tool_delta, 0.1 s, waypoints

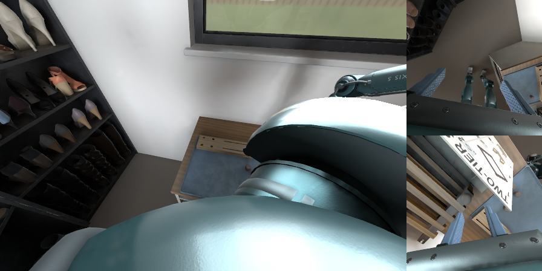R 437 399 375, 0 100 0, -70 0 -71, 42. L -458 176 177, 0 100 0, 74 0 67, 110. Base. Head -42 47. Camera 671, 0 73 68, 100 0 0

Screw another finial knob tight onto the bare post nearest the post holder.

R479521466499499427500 L500500500 B500500500 E501500
